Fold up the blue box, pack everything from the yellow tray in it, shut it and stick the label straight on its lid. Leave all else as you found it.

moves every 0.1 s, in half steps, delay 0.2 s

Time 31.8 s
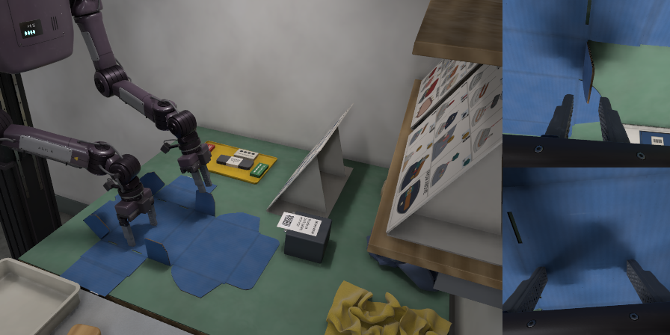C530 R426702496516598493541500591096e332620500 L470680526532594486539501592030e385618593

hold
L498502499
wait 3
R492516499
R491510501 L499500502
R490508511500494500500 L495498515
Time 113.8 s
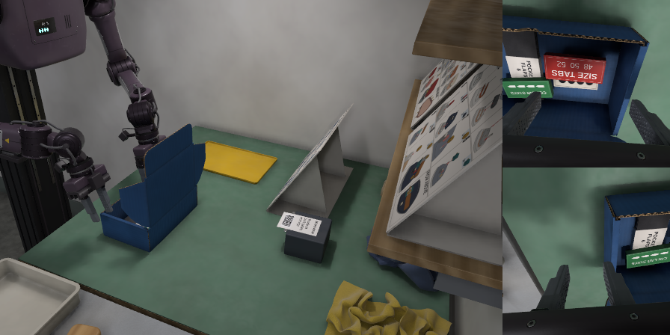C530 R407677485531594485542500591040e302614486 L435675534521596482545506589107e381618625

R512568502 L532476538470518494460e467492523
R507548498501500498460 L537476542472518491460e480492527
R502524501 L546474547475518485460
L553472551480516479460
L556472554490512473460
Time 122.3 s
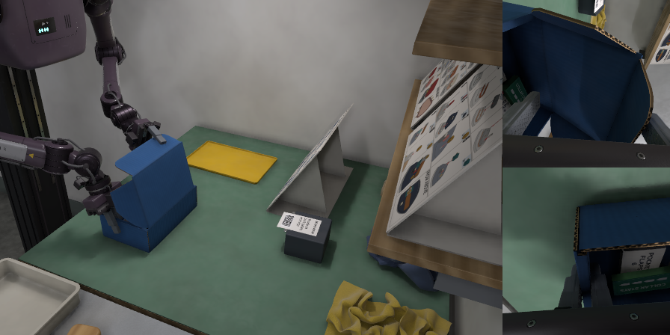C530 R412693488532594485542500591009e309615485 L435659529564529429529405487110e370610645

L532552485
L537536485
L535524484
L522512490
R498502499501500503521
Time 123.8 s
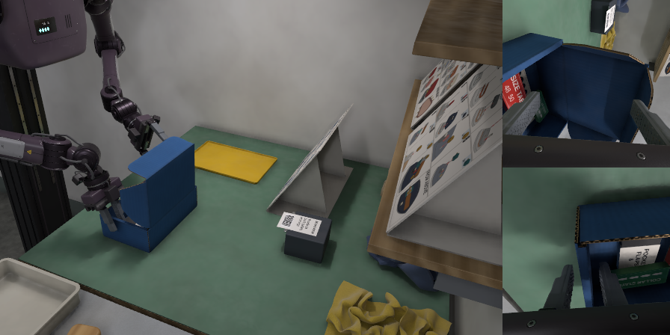C530 R410684489532594485542500591044e304614484 L434658544568541439534409477110e366604654

R479446480496512475540e461460441 L500486544530478506500
R484456484499520472537e468462451 L506484546531480508500
R487462489501524471500e472466465 L520478540532484511500
R486462491501522471500 L534470532532484511500
R489462490504522470500 L550464514530486516500
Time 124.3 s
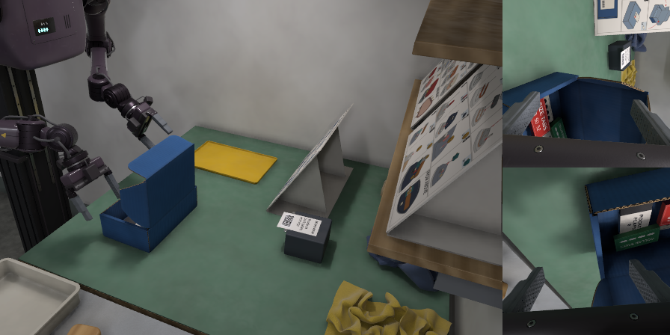C530 R404669485550584477553491584110e293604473 L436654556573560467547421459110e358605649

R489462488504522468500 L560466490525490521500
R491460489504520470500 L571476465510500520500
R496458492506520470500 L580488451498510518500e543530428
R501458496509520472500 L584500450492512512500e518520432
R504454501511520472500 L575508453489510507500e501516429
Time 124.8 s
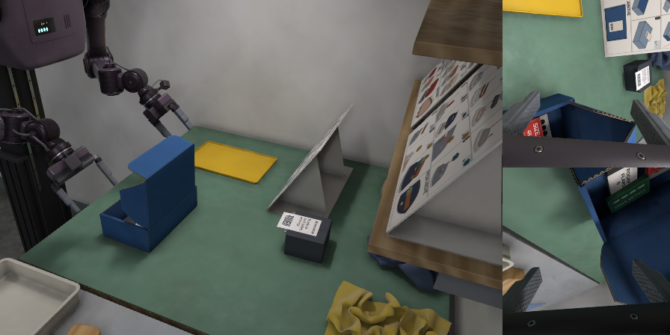C530 R402658482566568469564470571110e286599472 L453647551562576480560438449110e366617626

R509448503515520480500 L541506471491506503500
R520442503519518487500 L511500491
R540430505513512494500 L500498500
R559428507
R577468498
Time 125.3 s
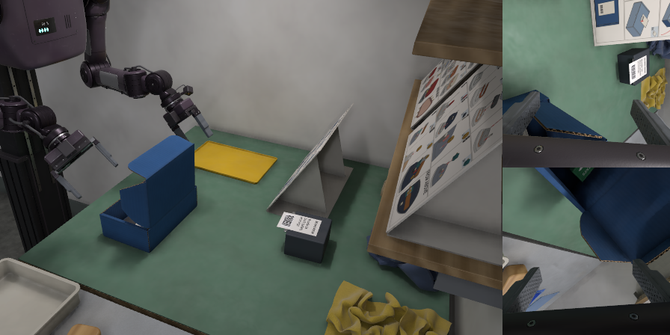C530 R407643482571561467568451554110e286601477 L464649544558577473560437450110e366620616

R587516485e570540504
R583548477e565532502
R570560479
R537540489
R509512499501498498500
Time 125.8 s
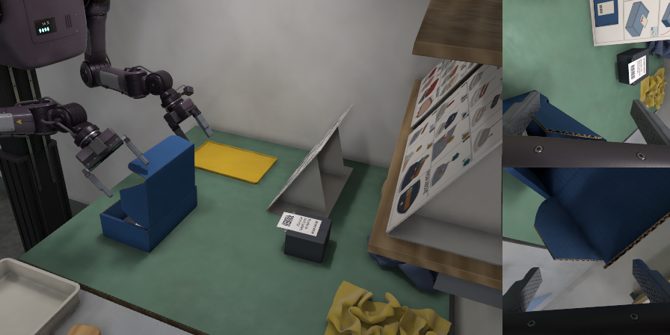C530 R430647478571562466568451554110e304613481 L464649544558577473560437450110e365620616

hold
hold
hold
hold
R499502502
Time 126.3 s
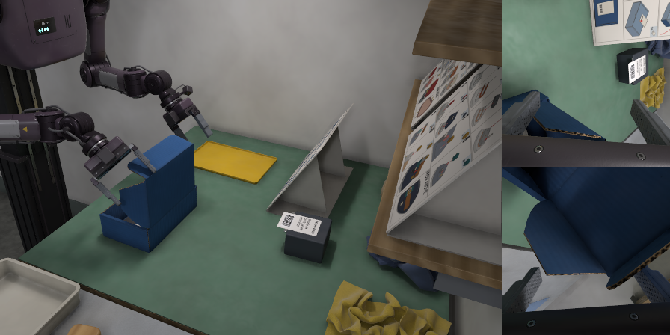C530 R431649477572561467567450554110e304613481 L464649544558577473559437450110e365619616

R499502502
L499498502
hold
hold
R512498515 L490498486
R523496527 L482496473
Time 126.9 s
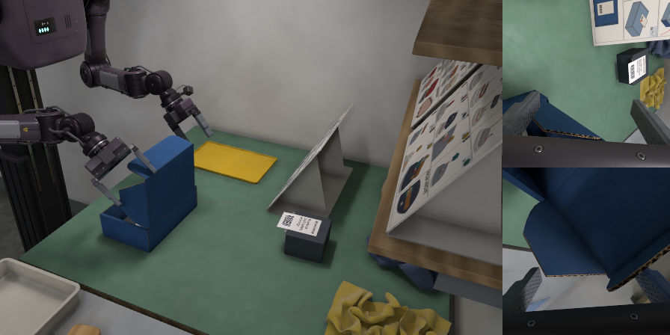C530 R431649477572561467567450554110e304613481 L464649544558577473559437450110e365619616

R523496533 L480496470
R516498533 L482498473
R513498532 L482500471
R511496531 L482500471
R508498521 L487498477
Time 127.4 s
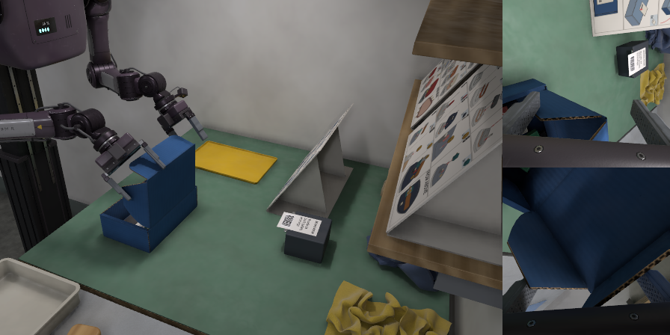C530 R436649485572561467568450554110e312616486 L460648536558577473559437450110e371620615

R504500512 L490498484
L494498492
R499498504 L497498497500500500500
hold
hold
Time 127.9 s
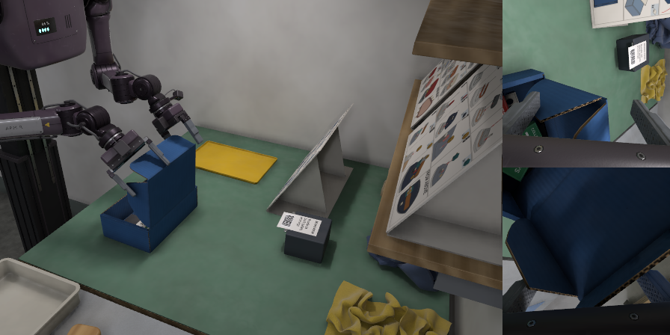C530 R438649488572561467568450554110e314617487 L458648532558577473559437449110e374620614

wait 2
R499496504 L497498501
R498496506
hold
L497496501
R497498501
L497498501
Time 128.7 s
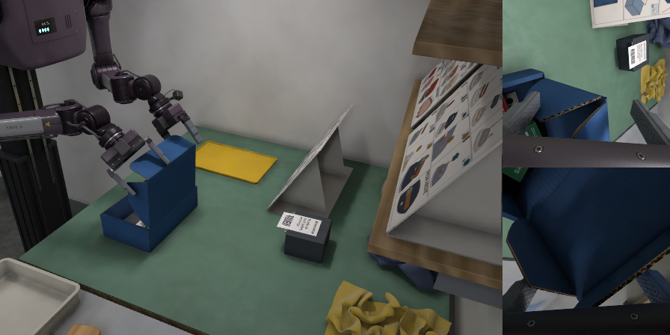C530 R438649489572561467567450555110e314617488 L458648532558577473559437449110e375620614

hold
hold
R497504503e504500495 L497500503
R493512508 L492504506e488500498
R479516514 L482512511
R461522521 L470520513
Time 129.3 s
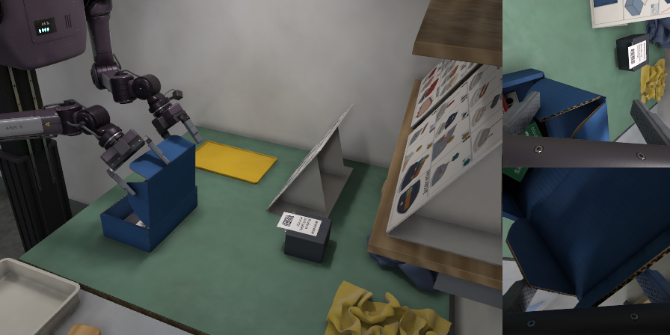C530 R438649489572561467567450554110e314617487 L457648533558577473559437450110e373620614

R445532526 L463530517
R435542531 L460540518
R438550528 L465542516
R448552523496498507500 L475538519
R459548516485492506500 L499514546
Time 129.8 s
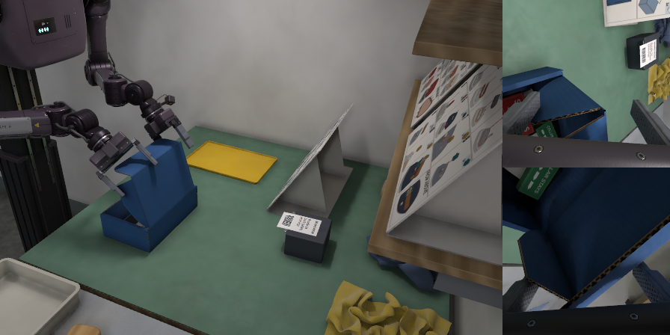C530 R425655495573560467566448554110e303614488 L449656537558577473559437450110e365619621

R468542508476486503500e490492486 L512486571497498501500e470480551
R473538506470482503500 L482480566493492508500e452476543
R477534505470482501500 L443486544487486515500e439472532
R485522501481490500500 L426488532484484518500e434470527
L430490527486484516500e438468522
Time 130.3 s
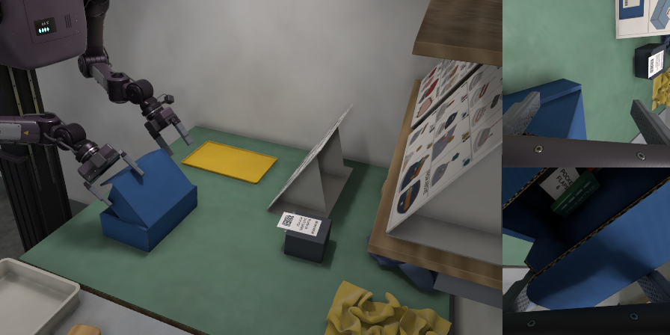C530 R417666498576555466560460569110e299612485 L445657550556578473564438454110e354613632

R498502499497500501500 L456494517492490510500
L486498504497496503500
L500500500
hold
hold
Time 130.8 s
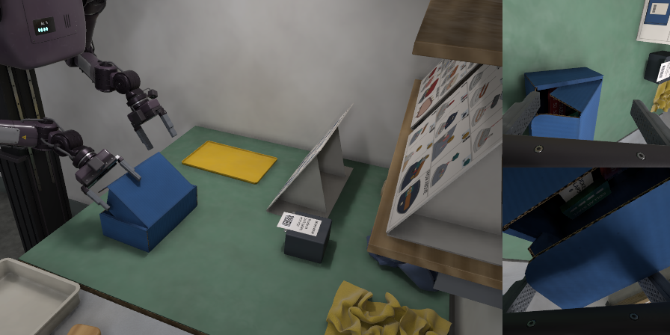C530 R416668498577553465558464573110e300612485 L433655554551581471574441466110e345608635

hold
L497500501
hold
L497500501
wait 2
R495500503 L482498467492508504500
R495500503497498501500 L465496429485514508500
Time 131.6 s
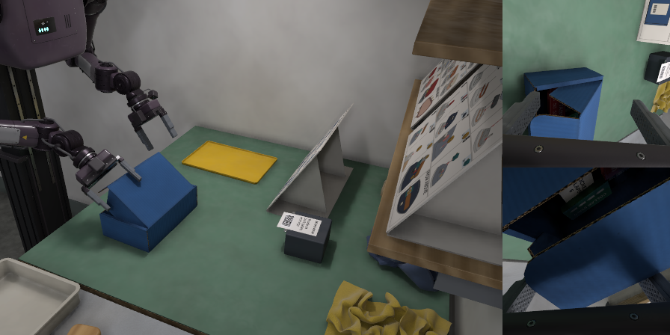C530 R416668498577553465558464573110e300612485 L433656554551581471574441466110e345608635

R495498503 L458494417480516508500
R495498503497500501500 L461496420480516508500e480502466
R495498503496500501500 L468510430480516508500
L479528442480516508500
L495542465
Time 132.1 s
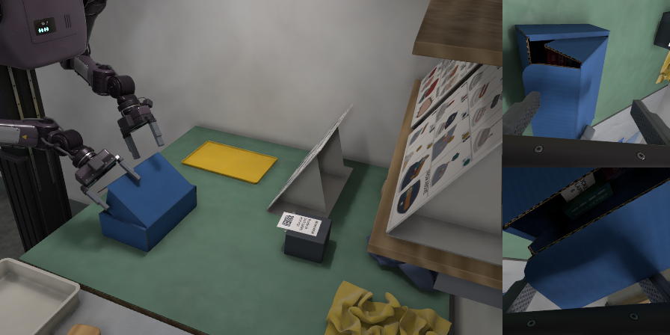C530 R415668498577553464558466574110e299612486 L423657532538577449573441465110e342609627

L514544484
L530536487
R497500501499498502500 L539526485e524518466
R492510504495496509500 L524526491
R486520504493492515500 L504528499
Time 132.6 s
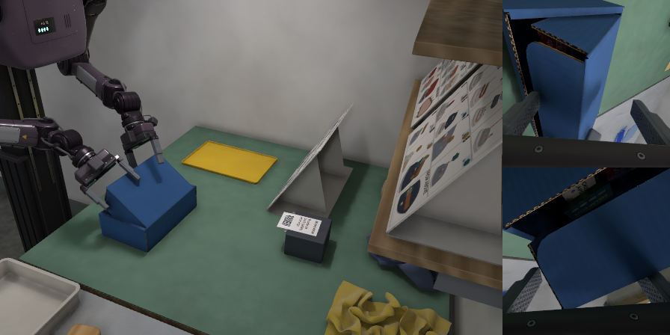C530 R414668498576554464558468575110e299612486 L429667527535576446573441465110e345613620

R483524507495490522500 L495520503
R485524506496490524500 L497510503498500499500
R492516506497492516500 L497504501
hold
hold
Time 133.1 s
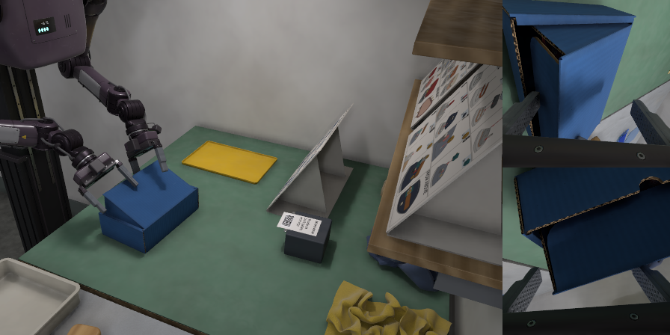C530 R412673499570563467556479580110e300612484 L429671527535576446573441465110e346614619

hold
R496514494496500513500 L491484516
R494526487492498525500 L482472528
R496526492493492527500 L487480521
R499524497496488526500 L493496508
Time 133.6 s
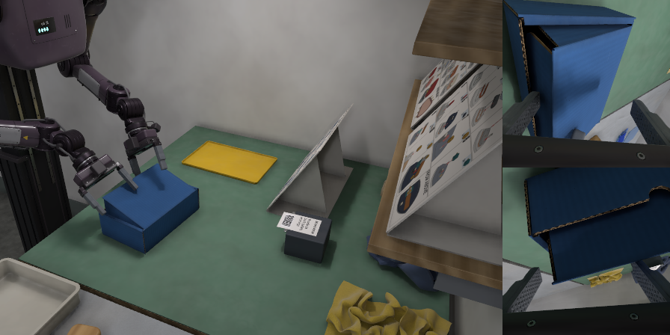C530 R411677498563570466557489582110e302613485 L427668530536576445573441466110e344612622

R501522498500488525500
R503520497504490525500
R503516499506496519500
R500510500504500512500 L501496509500500500460
R499504502502500507500 L520484540500500500460e496498507
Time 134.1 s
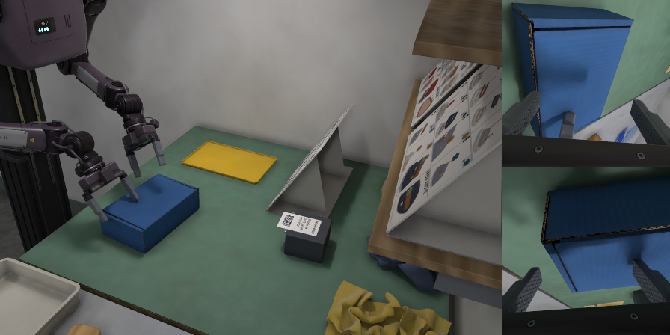C530 R412682497550582472551498586110e305614484 L427668530536576445573441466110e343612623

R499498502 L543470567500502500460e499498508
R495476503 L565456553
R496452501498500499460e499492478 L579448522501500496500
R504434476497500495460e496488467 L586446489500496487460
R513422447493500489460 L589444462499490478460
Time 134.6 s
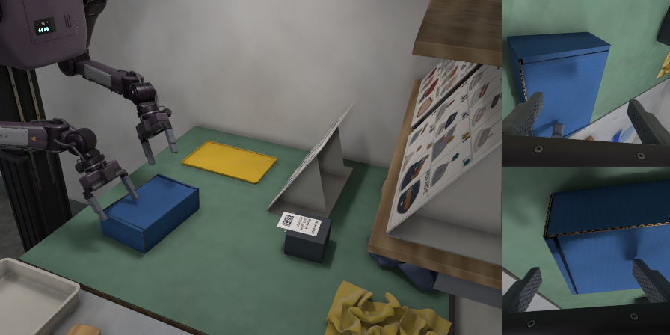C530 R411677498548584473551498586110e305614482 L440659541536576446572440465087e348614622

R516420438492500487500 L585444452498488474460
R516418438492498487460 L583444454496488473464e566518484
R516418440492498487500 L583444454496488473500e568516474
R518418441492500487500 L585442454497486472500e574512468
R518420441492500487500 L585444454499486472500e577508464
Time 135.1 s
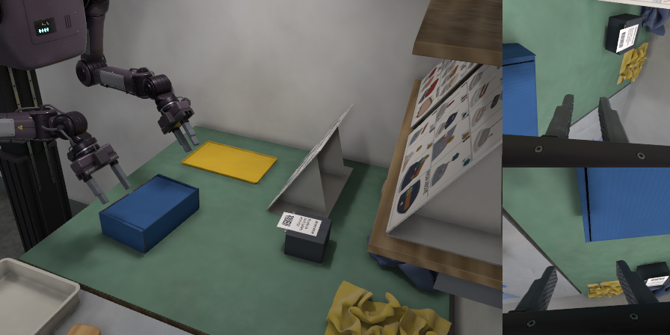C530 R416653480558575468550498587070e301608472 L467642527559562449558423474022e365620616

R518418439492500487500 L585446454498486474500e576504456
R518418439492500487500 L585444454496486475500e573498446
R518418441492498487500 L583444454496484475500e570492441
R517416442492498487500 L583444454496484475500e569486437
R517418442492500487500 L582444456496484475500e566480435
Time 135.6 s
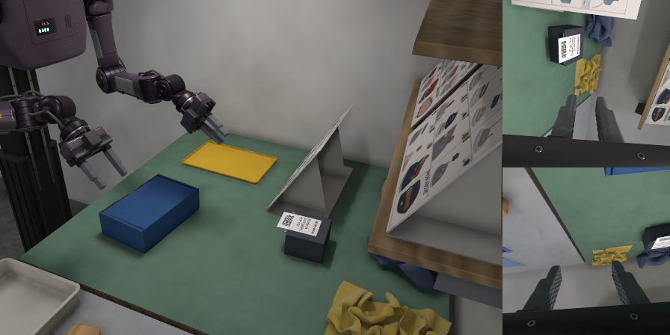C530 R421633464566566464549499587060e296604470 L489629515577546456543412483022e386620603

R518418441490500486500 L582444456496484475500e563474432
R516424444491500489500 L579448459496486475500e558468433
R509454467496500492500 L561458468496490482500
R503482492 L540472480497492489500
L517484493498496493500
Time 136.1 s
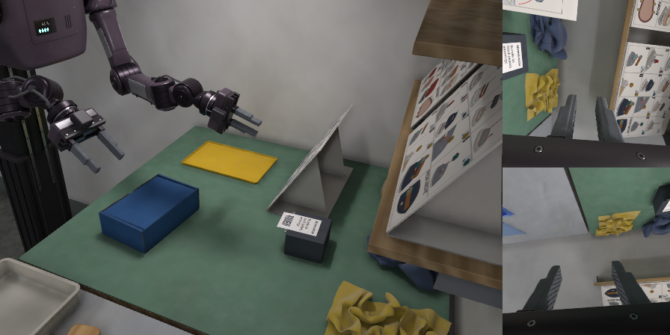C530 R426614449572556460549500587060e299610478 L511615503590527465526404491022e402613587

L502492501
hold
hold
R499500502
hold
